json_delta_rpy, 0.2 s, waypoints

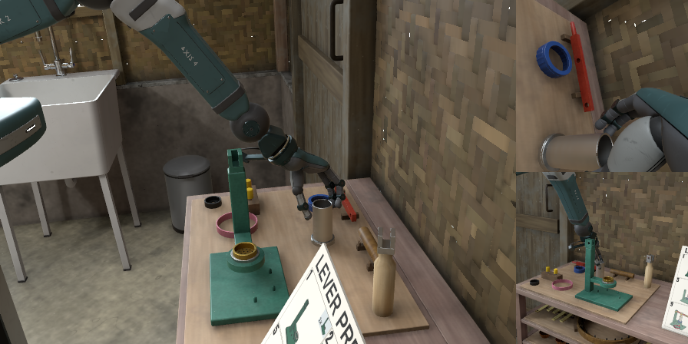R 725 157 89, 28 -30 -91, 74 68 0, 58, tips 15 10 125, 23 84 126, 6 83 125. Base. Camera 761 -727 584, -16 89 -42, 99 15 -7

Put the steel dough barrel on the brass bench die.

{"arm": {"position": {"x": 0.0, "y": 0.1, "z": -0.1}, "grip": 0.51, "thumb": {"thumb_x": 0.0, "thumb_y": 5.0, "thumb_z": 0.0}, "index": {"index_x": 0.0, "index_y": -4.0, "index_z": 0.0}, "middle": {"middle_x": 0.0, "middle_y": -5.0, "middle_z": 0.0}}}
